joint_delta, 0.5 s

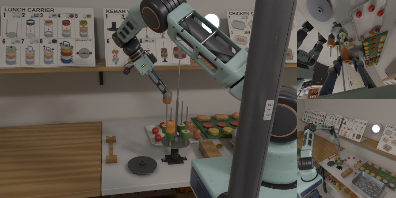R joints -52 50 -43 73 -2 85 117, 526 119 305, -11 -60 -79, 98 -18 0, 36. Torso joints 423. Base. Camera -401 375 603, 93 -18 -32, -19 -98 1

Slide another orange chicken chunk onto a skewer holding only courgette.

R504551520534522426527496 B500500500
